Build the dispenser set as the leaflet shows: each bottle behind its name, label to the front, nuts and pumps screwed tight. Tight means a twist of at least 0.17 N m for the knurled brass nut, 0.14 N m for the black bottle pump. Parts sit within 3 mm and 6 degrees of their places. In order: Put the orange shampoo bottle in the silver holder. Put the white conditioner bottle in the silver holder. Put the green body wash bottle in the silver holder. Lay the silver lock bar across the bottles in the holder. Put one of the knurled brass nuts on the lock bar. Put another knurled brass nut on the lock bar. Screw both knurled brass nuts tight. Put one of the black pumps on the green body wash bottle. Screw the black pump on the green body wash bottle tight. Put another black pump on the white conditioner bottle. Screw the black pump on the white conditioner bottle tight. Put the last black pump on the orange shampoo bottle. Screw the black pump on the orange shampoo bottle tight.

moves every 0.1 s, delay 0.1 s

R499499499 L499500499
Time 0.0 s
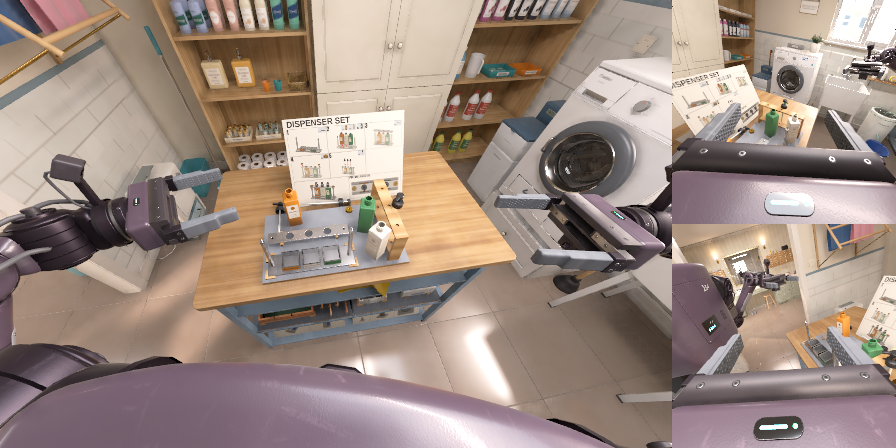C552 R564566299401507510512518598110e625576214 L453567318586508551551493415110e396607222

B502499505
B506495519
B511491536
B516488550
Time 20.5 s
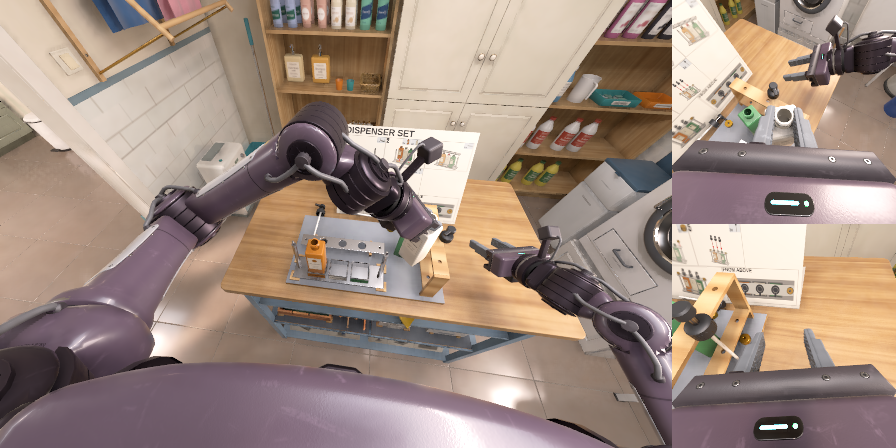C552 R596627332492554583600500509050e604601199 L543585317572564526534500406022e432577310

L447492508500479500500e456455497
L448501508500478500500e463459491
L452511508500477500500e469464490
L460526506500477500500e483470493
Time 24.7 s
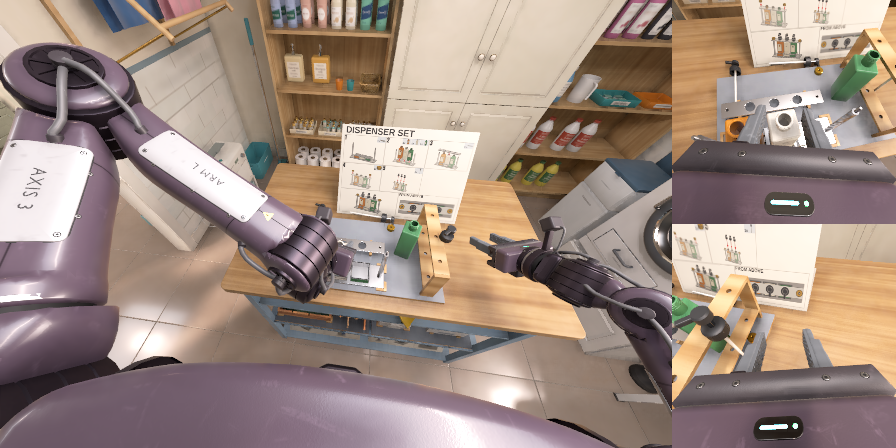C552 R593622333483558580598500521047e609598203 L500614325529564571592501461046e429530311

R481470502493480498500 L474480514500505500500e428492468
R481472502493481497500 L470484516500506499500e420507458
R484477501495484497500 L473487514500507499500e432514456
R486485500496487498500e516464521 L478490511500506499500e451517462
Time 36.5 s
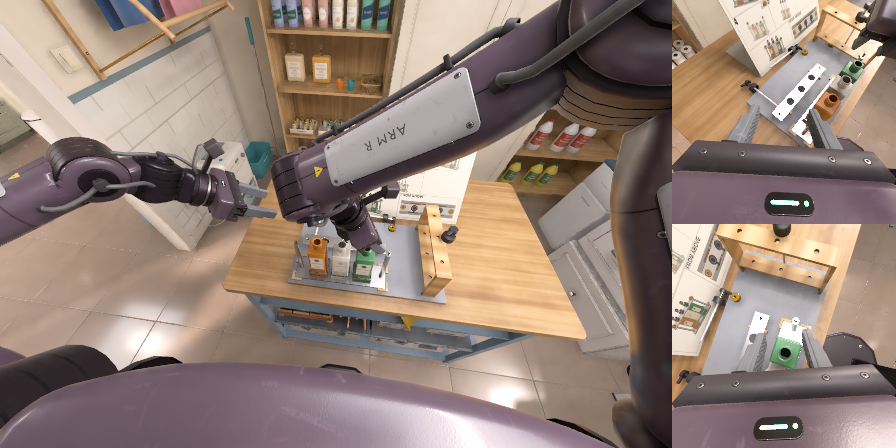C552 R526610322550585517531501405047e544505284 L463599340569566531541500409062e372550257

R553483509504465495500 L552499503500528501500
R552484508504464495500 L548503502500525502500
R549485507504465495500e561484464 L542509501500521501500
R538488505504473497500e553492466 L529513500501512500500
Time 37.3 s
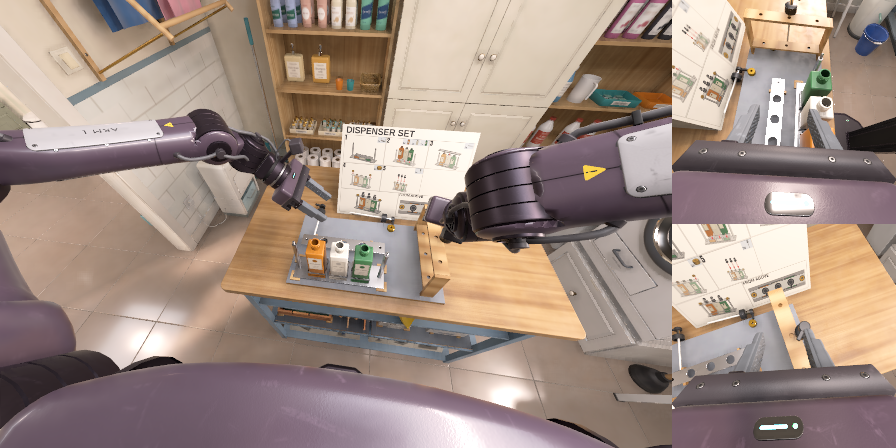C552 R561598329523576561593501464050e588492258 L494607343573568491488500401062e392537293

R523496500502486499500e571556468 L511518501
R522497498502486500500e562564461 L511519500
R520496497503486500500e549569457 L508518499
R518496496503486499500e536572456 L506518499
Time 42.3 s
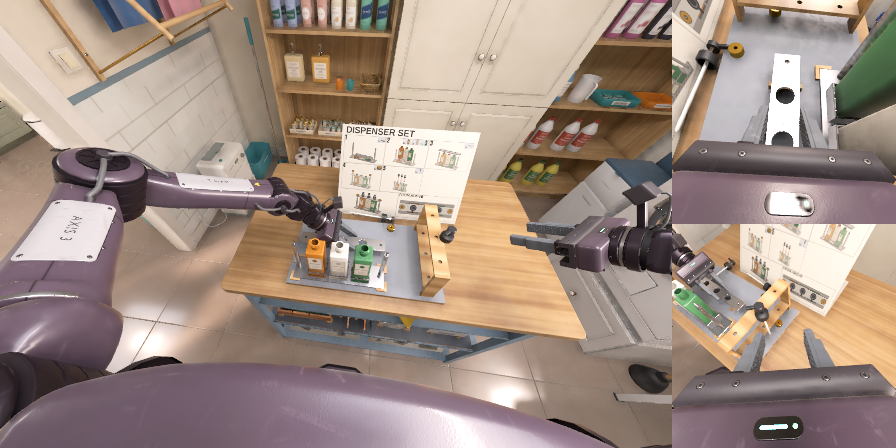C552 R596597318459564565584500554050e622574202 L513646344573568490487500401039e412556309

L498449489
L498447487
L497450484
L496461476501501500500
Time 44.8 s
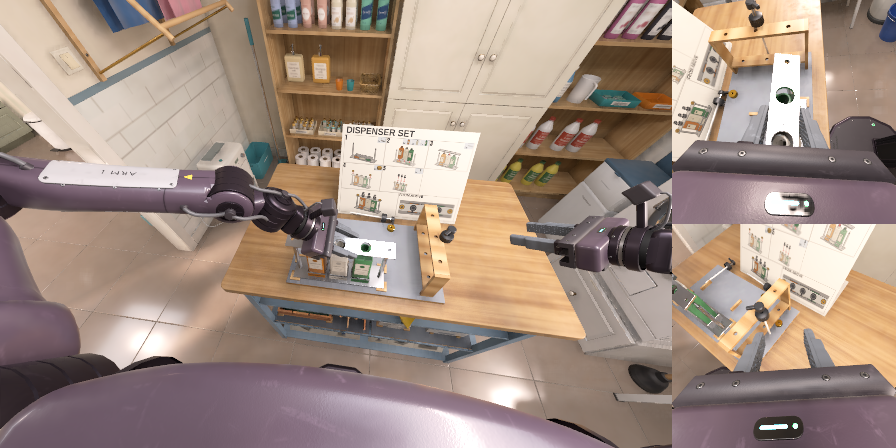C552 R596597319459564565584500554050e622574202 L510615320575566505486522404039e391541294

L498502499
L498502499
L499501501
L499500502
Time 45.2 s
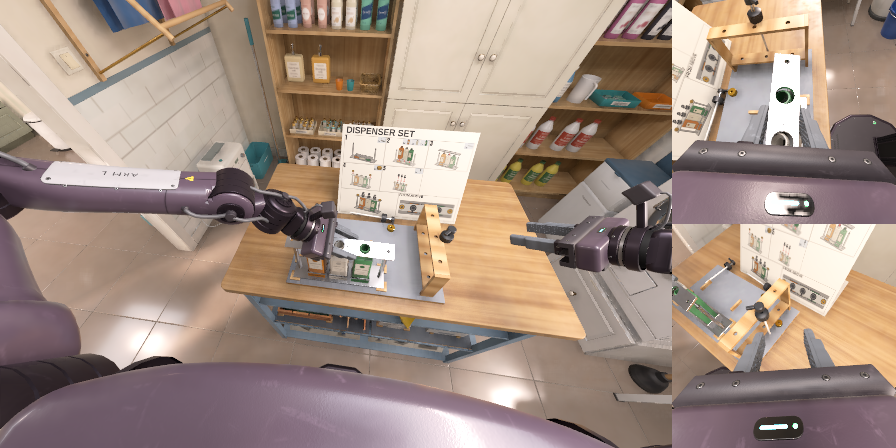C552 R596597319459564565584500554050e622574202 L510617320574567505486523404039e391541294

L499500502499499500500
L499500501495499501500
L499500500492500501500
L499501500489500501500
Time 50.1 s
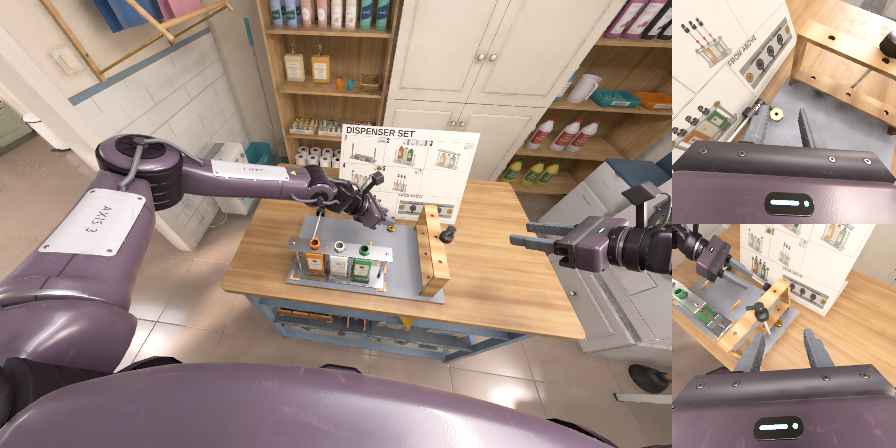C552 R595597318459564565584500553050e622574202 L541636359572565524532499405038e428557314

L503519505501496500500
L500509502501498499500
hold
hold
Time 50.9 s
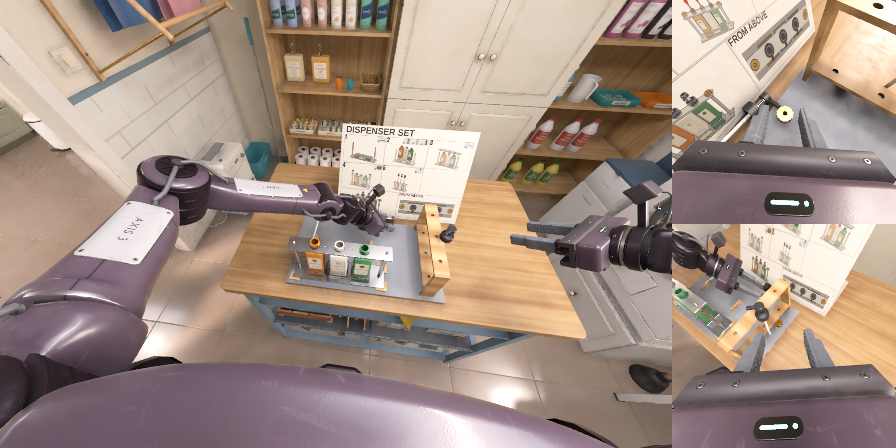C552 R595597318459564565584500554050e622574202 L543646362571564529538500408038e433564314

L504510500
L503510501
L502508501
L501506500
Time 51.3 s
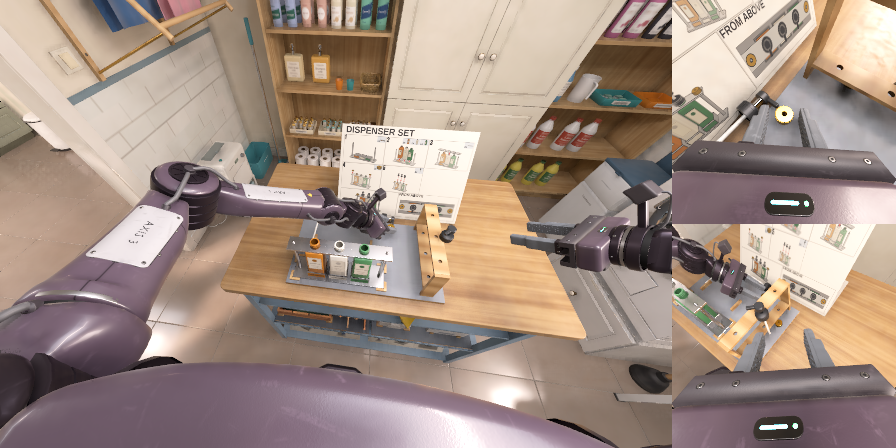C552 R595597318459564565584500554050e622574202 L545651363571564529538500408038e436567314

L500503500
hold
hold
L500499500500500500462
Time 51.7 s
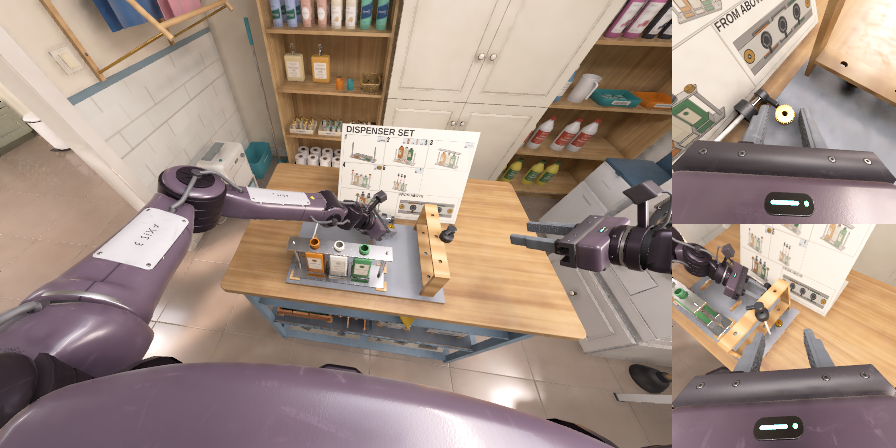C552 R595597318459564565584500554050e622574202 L546653363571564529538500408038e437568313

hold
L499499499
hold
hold
hold
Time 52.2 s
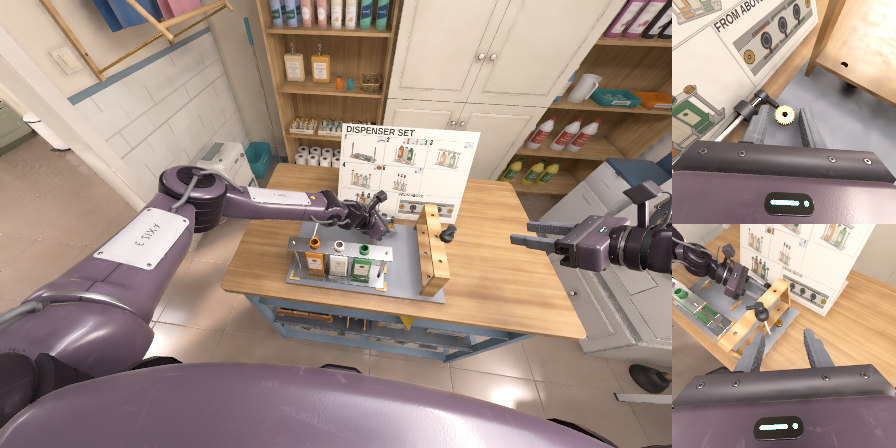C552 R595597318459564565584500554050e622574202 L546653363571564529538500408038e437569313

hold
hold
hold
hold
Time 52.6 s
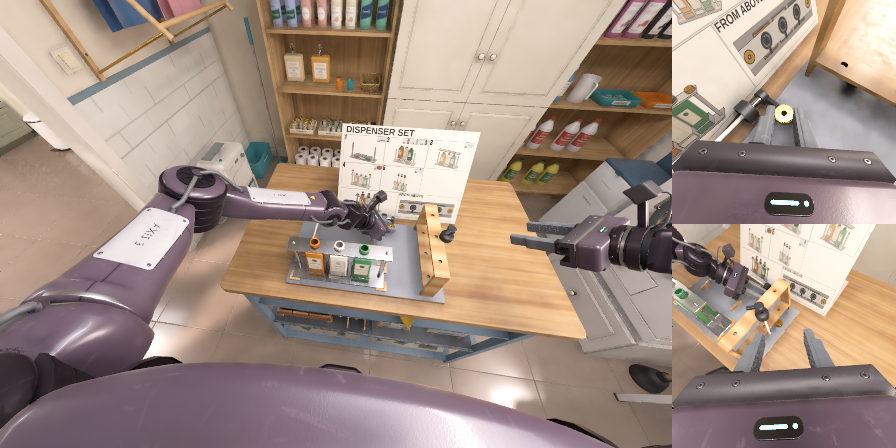C552 R595597318459564565584500554050e622574202 L546653363571564529538500408022e437569314

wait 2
L499495499
L498490499
L493483498
L486477496500499500500
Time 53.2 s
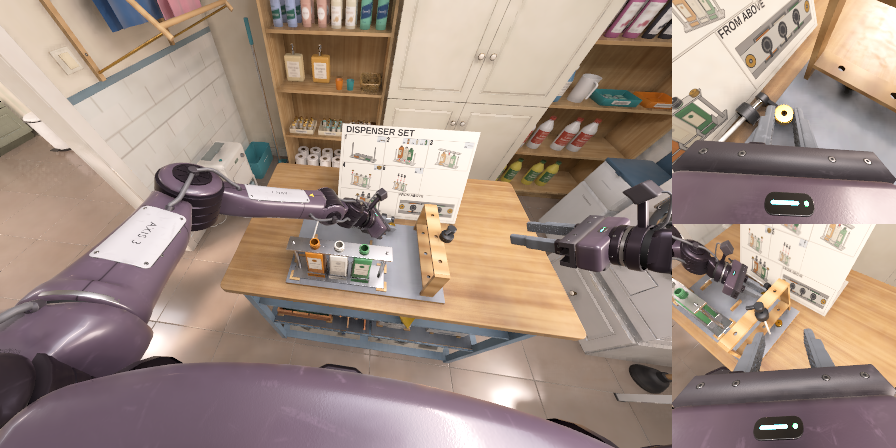C552 R595597318459564565584500554050e622574202 L545650363571564529538500408022e437567314

L475472493500498500500
L466471490500498500500
L460470489500498500500
L458471489500498500500e459477488
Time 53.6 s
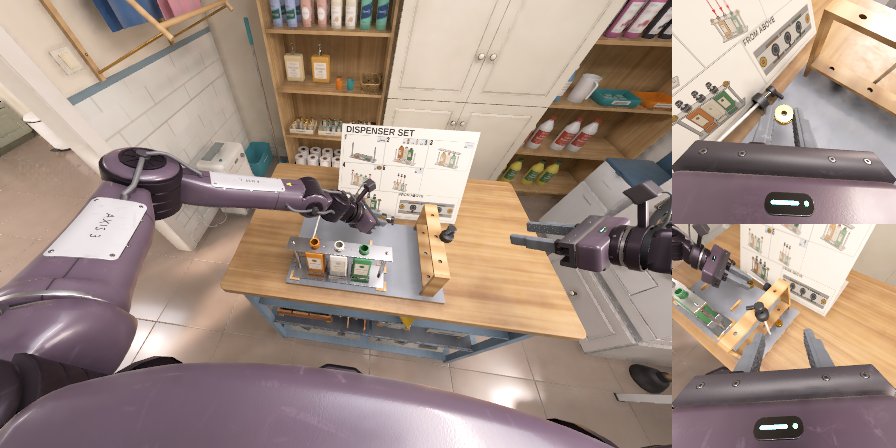C552 R595597318459564565584500554050e622574202 L533638360570564531541500409022e424560313

L458471489500498500500
L458471489500497500500
L458472489
L458472489499498500500
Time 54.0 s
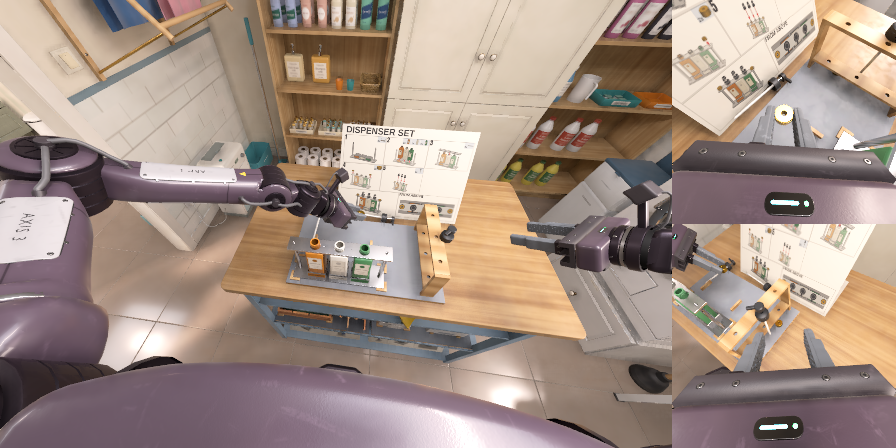C552 R596597318459564565584500554050e622574202 L515625355568564535545501411022e405550305

L457472489499497500500
L457472488500497500500
L459475485500498500500
L460480481500498500500e469496461
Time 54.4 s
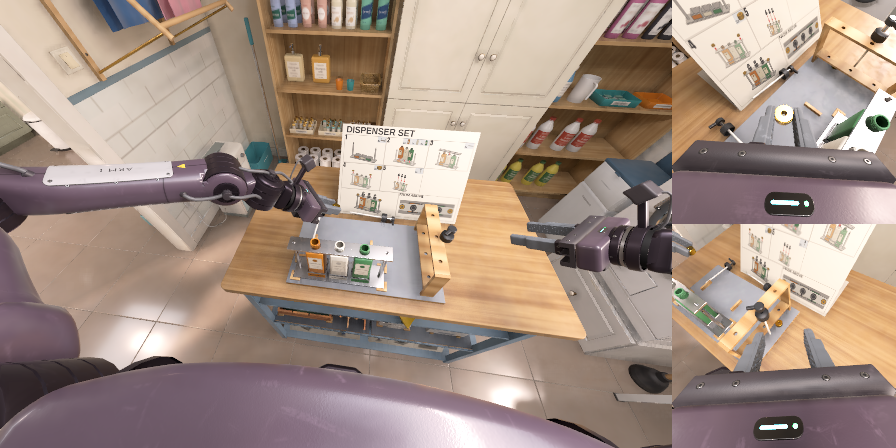C552 R596597318459564565584500554050e622574202 L497613350567565537548500413022e388546291

L463489474500498500500
L466497466499498500500
L468502462499498500500
L471504463500498500500
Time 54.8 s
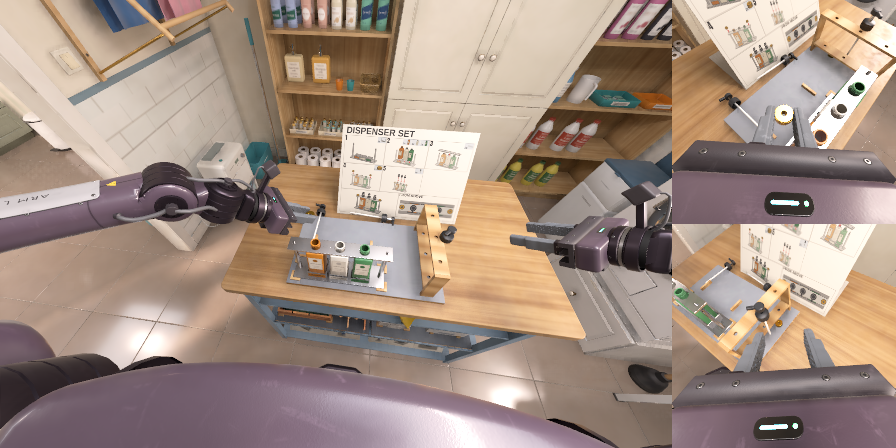C552 R596597319459564565584500554050e623574202 L481609338565565539551500414022e375547272

L479506471500498500500
L486507481
L493506490
L497504497
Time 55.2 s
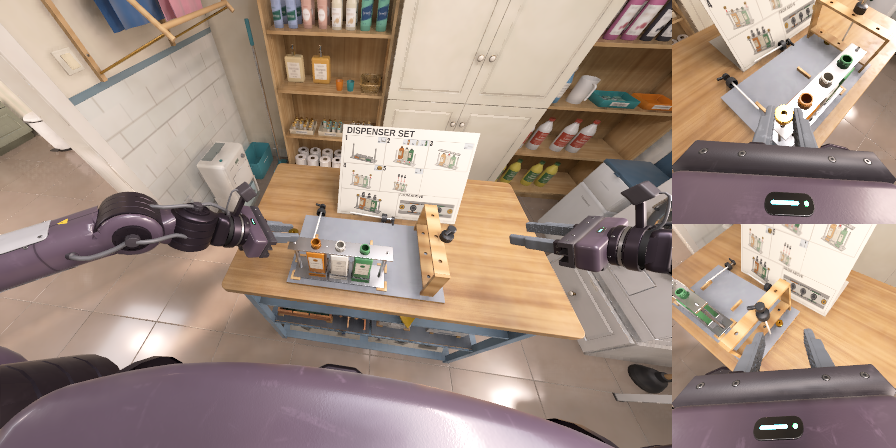C552 R596597319459564565584500554050e623574203 L473612328565564541553500415022e370553254

L499502499
hold
hold
L499501499
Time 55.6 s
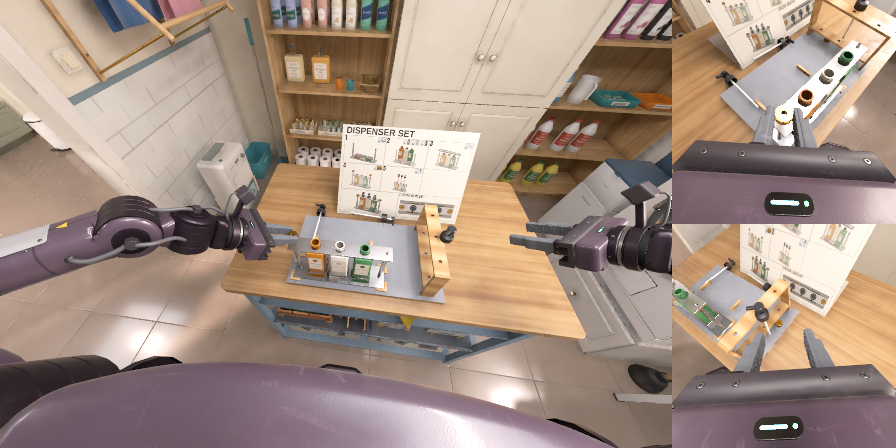C552 R596597319459564565584500554050e623574203 L472613327565565541553500415022e369553252

L499503499
L499505499
L499507499
L499507499
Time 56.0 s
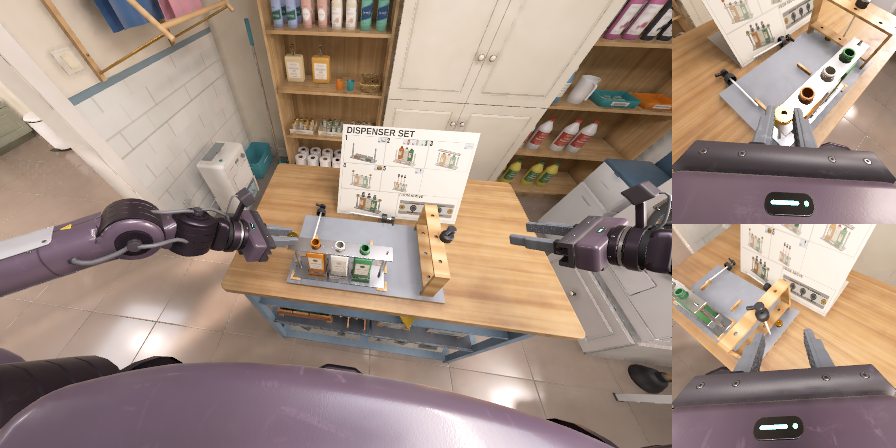C552 R596597319459564565584500554050e623574203 L472615327565565541553500415022e369553253

L499506499
L499504499
L499504499
L499503499
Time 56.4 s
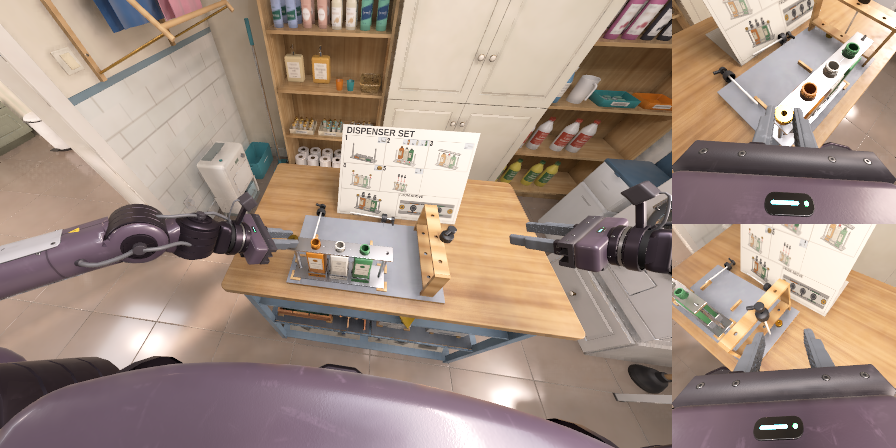C552 R596597319459564565584500554050e623574203 L472617327565564541553500415022e369553253

L499501499
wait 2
L499500499500499500516
hold
L499500499500500500500
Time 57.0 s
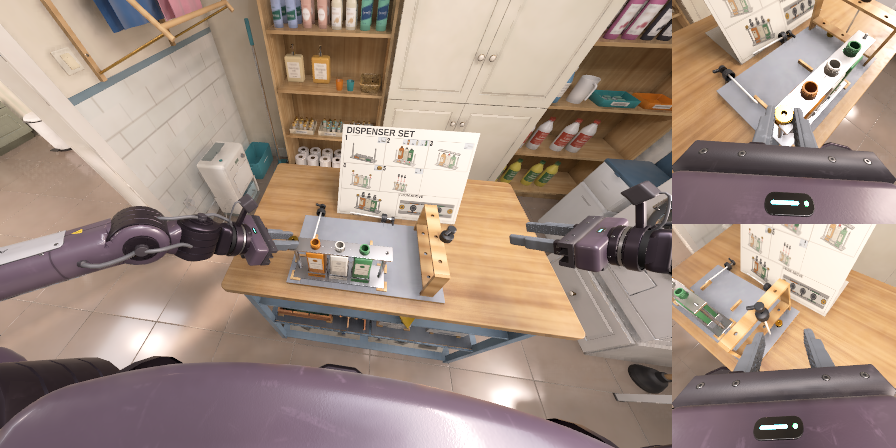C552 R596597319459564565584500554050e623574203 L472618327564565541554500416022e369553254

hold
hold
hold
R498502500500498500488 L499496499
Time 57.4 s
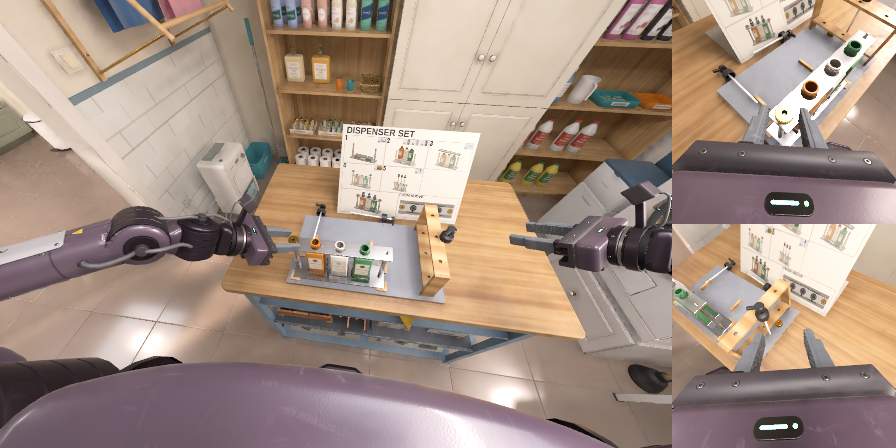C552 R596597319459564565584500554050e623574203 L472618327564565541554500416038e369553254

R496508503500496500500 L499491499
R494517508500492500500 L494485502500499500512
R489527514500486500500e513468517 L485479505500497500500
R486535518501482500500e516455529 L475476510500495500500
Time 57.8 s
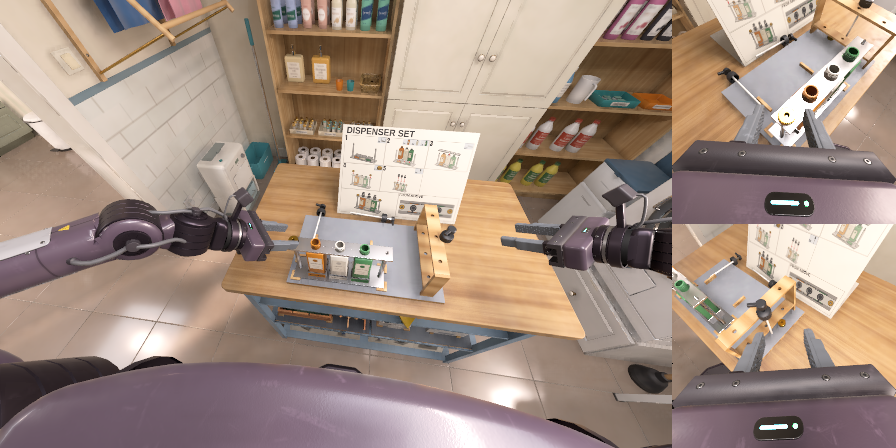C552 R594603322453564560579500562046e624571205 L470614328564565542555500416050e369554252

R484540519501480500500e514456544 L464477515500494500500e498510476
R484542520501480500500e509464557 L458479518500493500500
R483542520500479500500e503477565 L458480518500492499500
R483541521500479500500e496494568 L465485514500493500500
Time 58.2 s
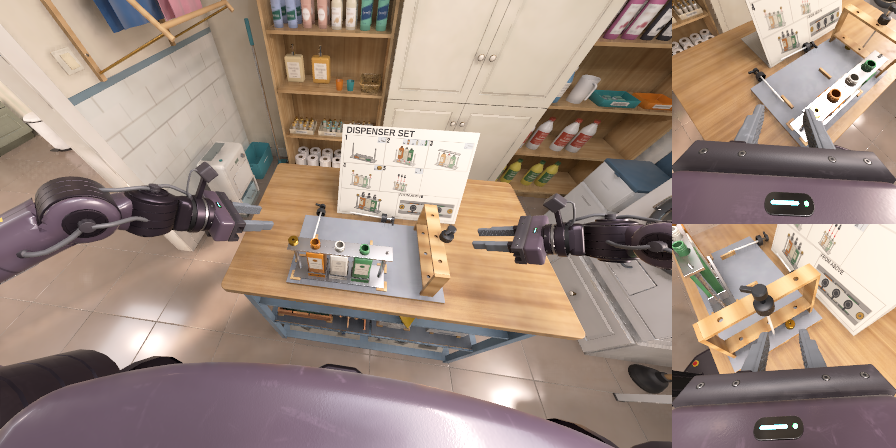C552 R587621331436564543556501583038e630552224 L454603335559564548563500422050e369557241

R483542521501479500500 L476489509500496500500
R483541519501480500500 L488493504500498500500
R485537518501482500500 L496497501
R488530514500485500500
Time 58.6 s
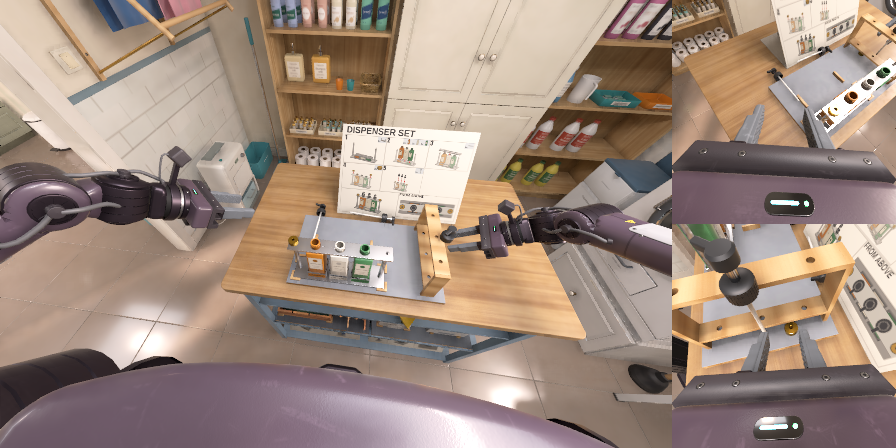C552 R579640340426564520527500596038e625552253 L445599339557564552568500426050e369559237

R492520509500490499500
R496510505501495499500
hold
R500500498500500500500
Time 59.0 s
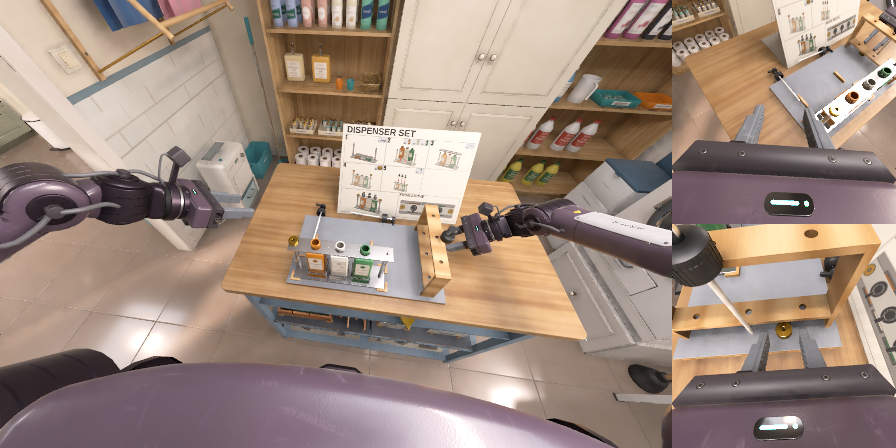C552 R576648344424564510513500599038e618556268 L445599338557564552568500426050e369559236

hold
hold
hold
hold
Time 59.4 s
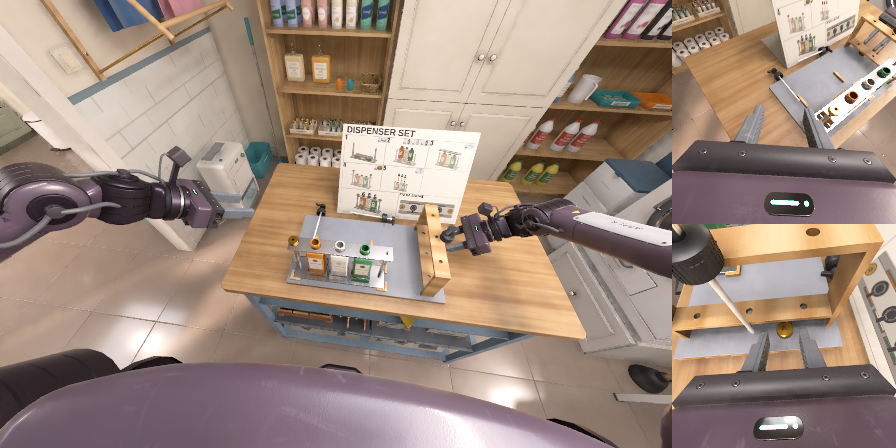C552 R576648344424564510513500599038e617556269 L445599339557564552568500426050e369559237

hold
hold
R499500499 L501500499
R497502500
R494505500
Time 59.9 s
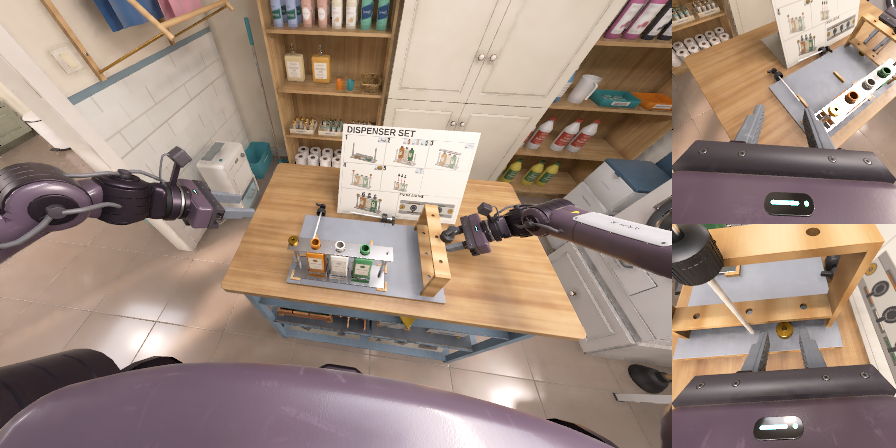C552 R576648344424564510513500599038e617556269 L445599339557564552568500426050e369559237

R491507501
R490507500
R491506500
R493505500
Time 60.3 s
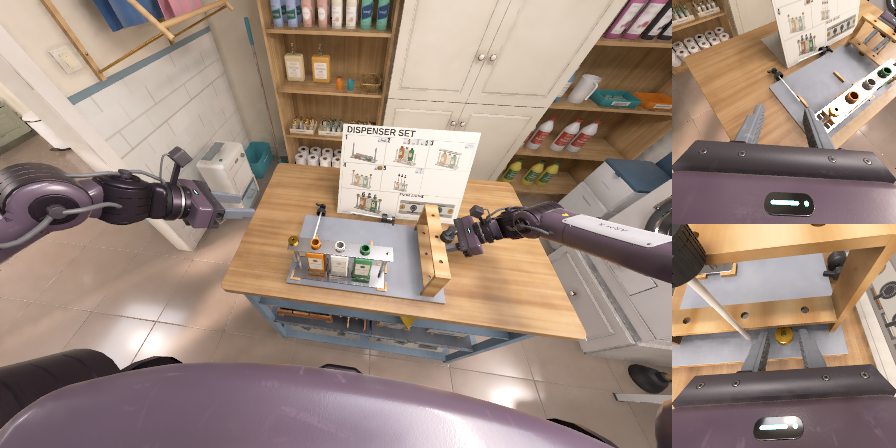C552 R572652345424564510513500599038e616558270 L445599339557564552568500426050e369559237

R496503499
hold
hold
R500499499500500500462
hold
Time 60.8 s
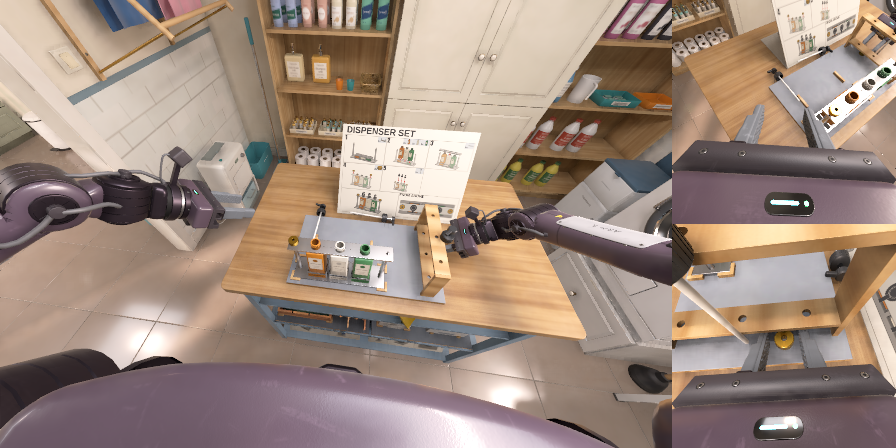C552 R571653345424564510513500599038e616559270 L445599339557564552568500426050e369559237

hold
hold
hold
hold
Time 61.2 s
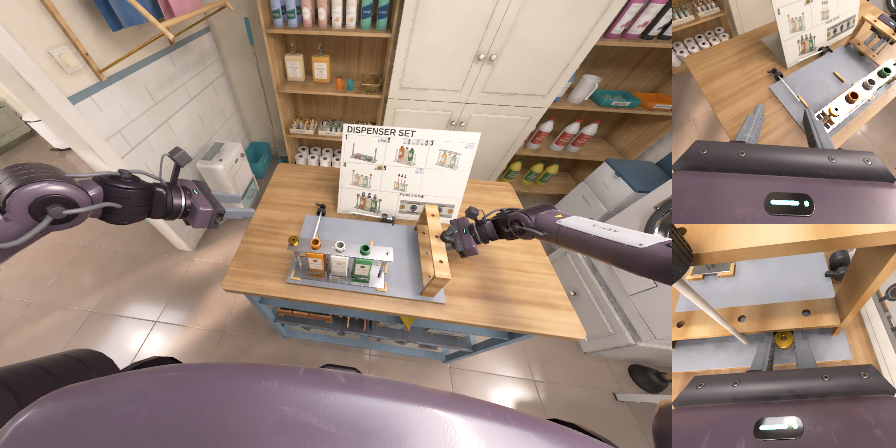C552 R571653345424564510513500599023e616559271 L445599339557564552568500426050e369559237

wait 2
R503497498
R507493497
R512484495
R514475491500501500500
R513464487500503500500
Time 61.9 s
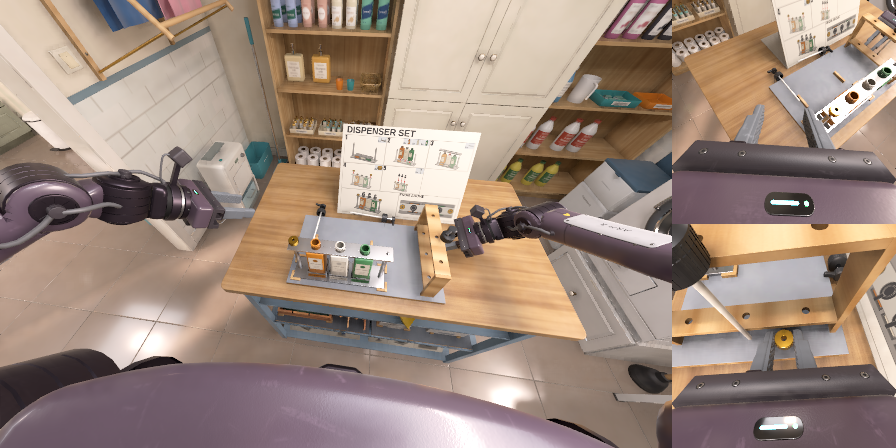C552 R574649344424564510513500599023e617557269 L445599339557564551568500426050e369559237

R512457483500504500500
R511454480500504500500
R510453480500504501500
R508453480500504501500e510492465 L499499499
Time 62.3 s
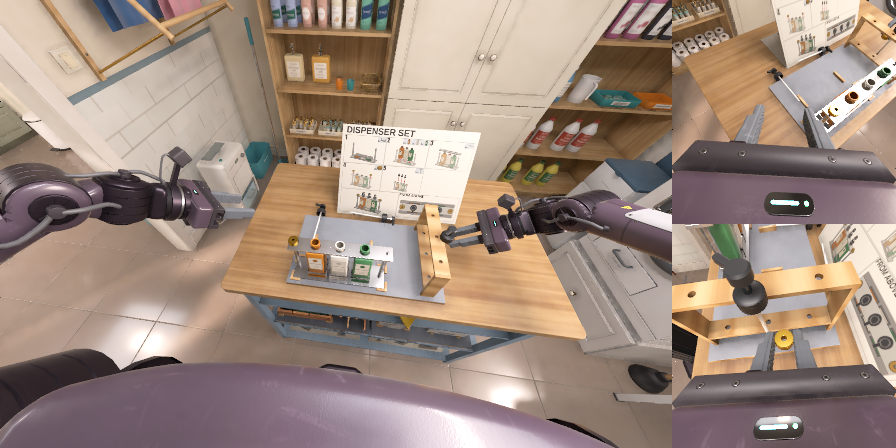C552 R579632338425564515520499598023e625548255 L445599339557564552567500426050e369559237

R504456480499504500500e508498467
R493466478499504500500
R480477477500504500500
R467488476500504500500
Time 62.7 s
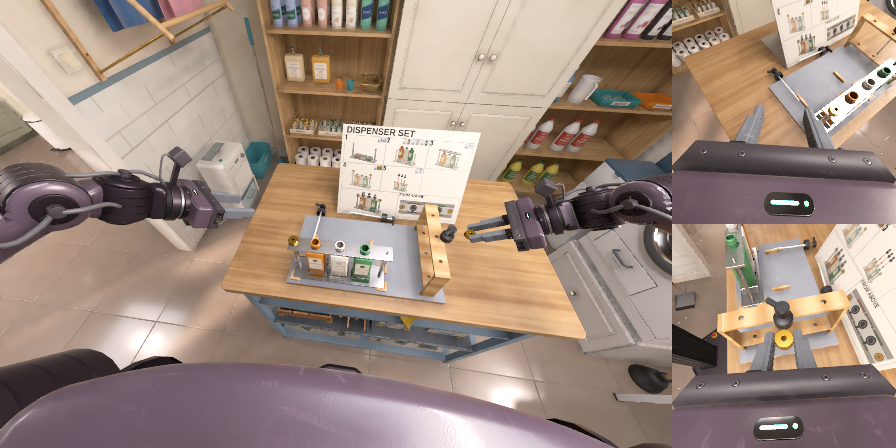C552 R580614329426564520526500596023e629546238 L445599339557564551567500426050e369559237

R457496475500504500500
R454499475500505501500
R454499475500505501500
R454499474500504500500
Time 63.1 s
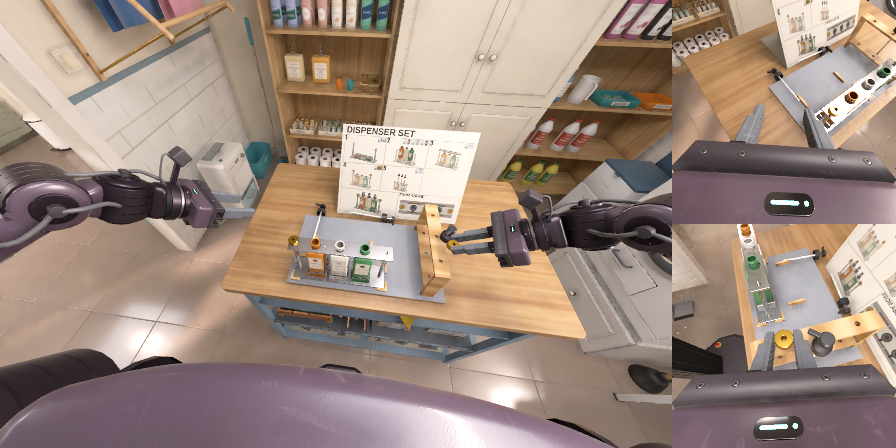C552 R563611318428564525533500594023e630551226 L445599339557564552567500426050e369559237

R455499476500504500500
R457499483500505501500
R460499494500505501500
R467500511500504500500
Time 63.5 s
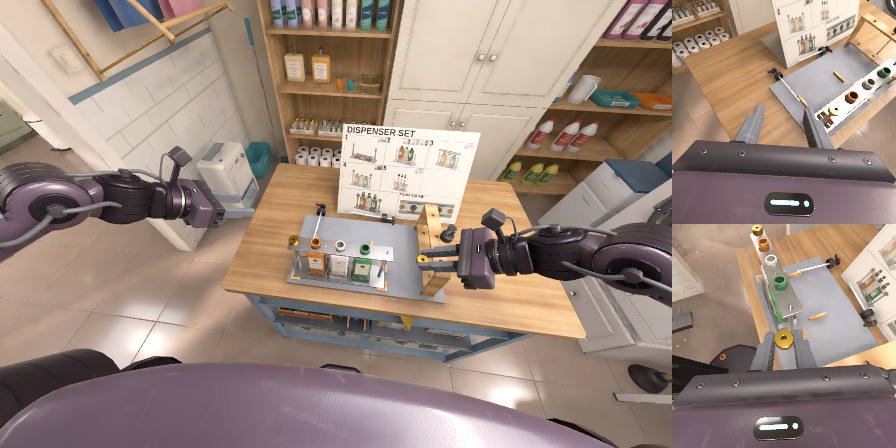C552 R543611309430564531540500592023e630552223 L445599339557564552568500426050e369559238

R473500525500504500500e498483546
R481502527500503500500
R489503520501502500500
R495503509
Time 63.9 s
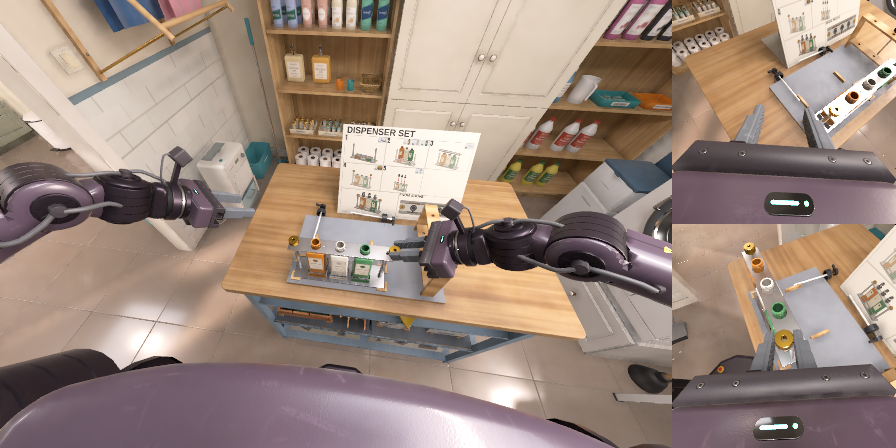C552 R530611317432564534545501589023e629547240 L445600339557564551568500426050e369559237

R500502501
hold
hold
hold
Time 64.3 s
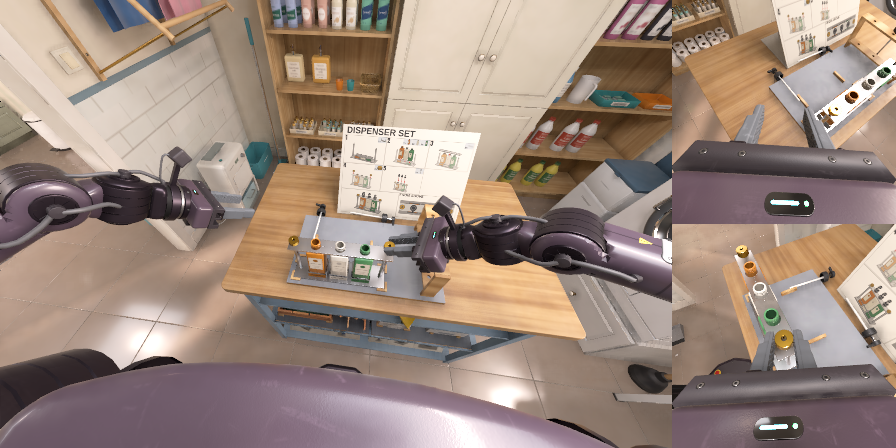C552 R529613320432564535546500589023e628546244 L445599339557564552568500426050e369559237

hold
R500501499
R501503499
R501506499
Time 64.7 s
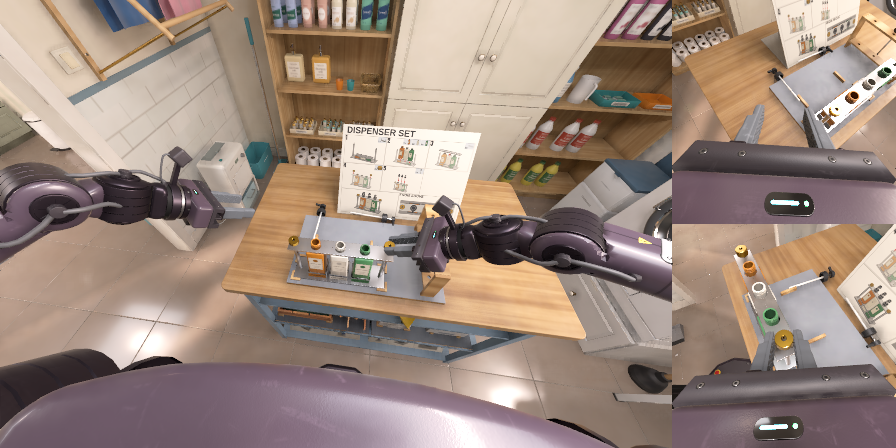C552 R529613320432564535546500589023e628546244 L445600339557564551568500426050e369559237

R501507498
R501507499
R501506499
R500505499
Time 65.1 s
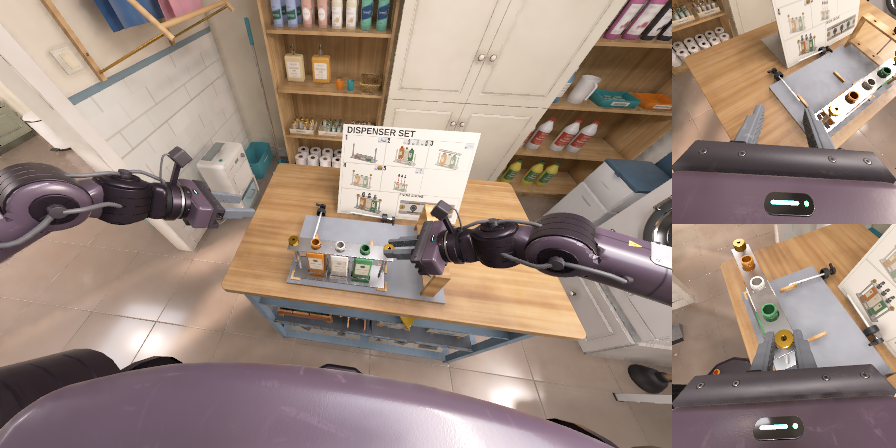C552 R529616320432564535546500589023e628547245 L445599339557564552568500426050e369559237

R500504498
R500505498
R500506498
hold
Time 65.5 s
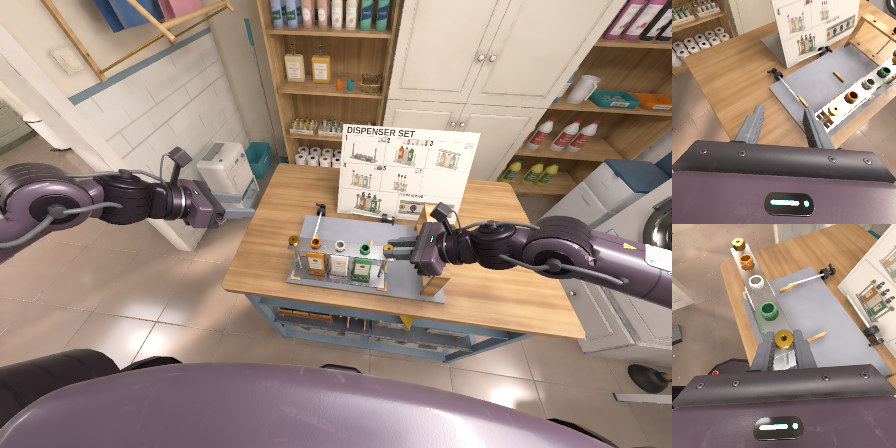C552 R529617320431563536546500589023e628548245 L445599339557564552568500426050e369559238

hold
R500504498
R500502498
R500499498
R500497498
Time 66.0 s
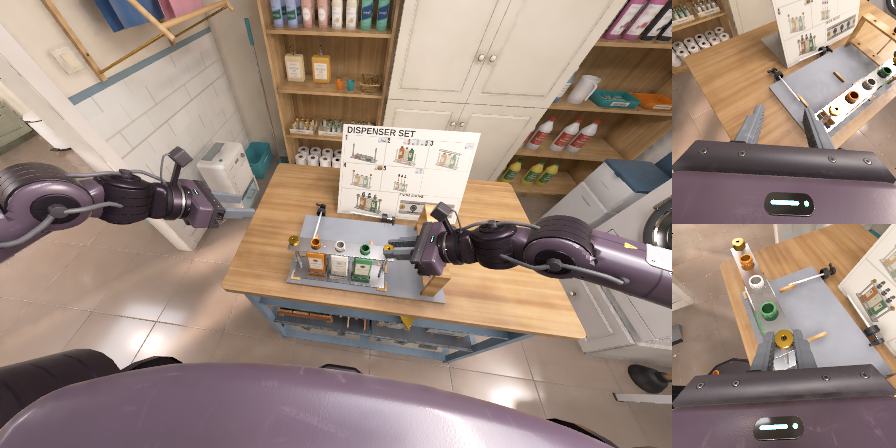C552 R529617320431564535546500589023e628548245 L445600339557564551568500426050e369559238

R500496498
hold
R500500498
R500503499
